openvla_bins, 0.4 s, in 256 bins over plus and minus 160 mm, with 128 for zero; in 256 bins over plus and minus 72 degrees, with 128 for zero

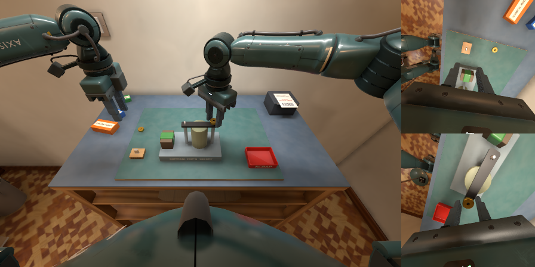R 44 -44 495, 0 69 72, -63 -56 54, 33. L -235 -64 444, 0 69 73, 0 -73 69, 38. Base. Head -1 46. Camera 492, 0 -69 -72

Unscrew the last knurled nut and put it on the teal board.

128 128 128 128 181 183 0 128 128 128 128 128 128 89 128 128 128 128 128
